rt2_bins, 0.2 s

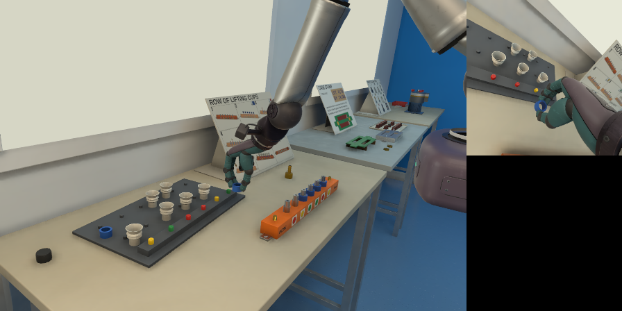R 548 28 91, 0 0 -100, 97 -25 1, 19, tips 15 30 124, 24 64 125, 7 63 125, -10 42 56, -22 42 51. Base. Camera 129 728 418, 51 -81 -29, -84 -55 6

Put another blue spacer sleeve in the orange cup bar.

0 100 106 129 128 129 126 243 128 128 128 128 128 128 128 128 128 128 128 128 128 128 128 128 128 128
